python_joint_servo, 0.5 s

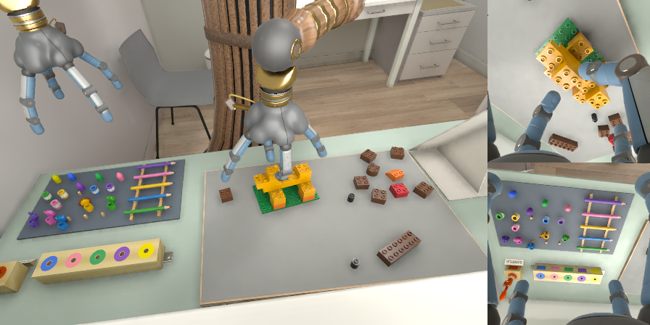R joints 35 43 -88 100 43 -98 -30, 586 -39 269, 0 0 -100, 0 100 0, 195, tips 0 -110 179, 109 0 179, 0 109 179, -109 0 179. L joints -57 -29 58 108 25 -91 52, 421 423 137, 1 0 -100, -65 -76 0, 41, tips 0 31 178, 123 0 174, 0 -30 179, -123 0 174. Torso joints 612. Base. Camera 807 642 595, -55 -45 -71, -56 82 -9
right.servo_j([0.619, 0.746, -1.540, 1.746, 0.755, -1.719, -0.521])
right.gripper.move(0.195)
right.move_thumb(0.000, -0.110, 0.179)
right.move_index(0.109, 0.000, 0.179)
right.move_middle(0.000, 0.109, 0.179)
right.move_ring(-0.109, 0.000, 0.179)
left.servo_j([-0.996, -0.510, 1.019, 1.883, 0.432, -1.583, 0.913])
left.gripper.move(0.041)
left.move_thumb(0.000, 0.031, 0.178)
left.move_index(0.123, 0.000, 0.174)
left.move_middle(0.000, -0.030, 0.179)
left.move_ring(-0.123, 0.000, 0.174)
torso.move(0.612)
base.move(0.000, 0.000, 0.000)

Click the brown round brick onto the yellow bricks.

right.servo_j([0.618, 0.746, -1.540, 1.745, 0.756, -1.719, -0.521])
left.servo_j([-0.796, -0.628, 0.961, 1.900, 0.510, -1.505, 0.915])
left.gripper.move(0.054)
left.move_thumb(0.000, 0.036, 0.179)
left.move_index(0.146, 0.000, 0.159)
left.move_middle(0.000, -0.037, 0.179)
left.move_ring(-0.145, 0.000, 0.158)
